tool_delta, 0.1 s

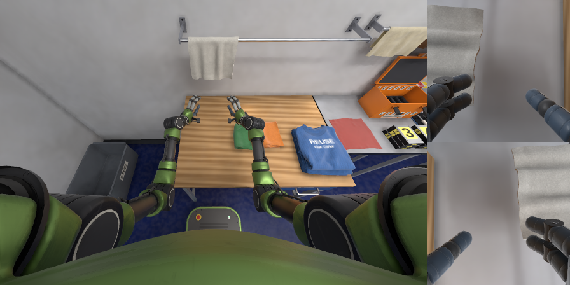R 97 630 634, -48 -8 88, 1 -100 -8, 59, tips 0 -39 145, 12 37 146, -12 38 146. L -96 630 639, 47 -7 88, 0 100 8, 59, tips 0 39 145, 12 -37 146, -12 -37 146. Base. Head 0 60. Camera 1681, 0 87 50, 100 0 0

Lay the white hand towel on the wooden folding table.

R490500531478499488501t500500500i500500500m500500500 L484499520522499512501t500500500i500500500m500500500 B500500500
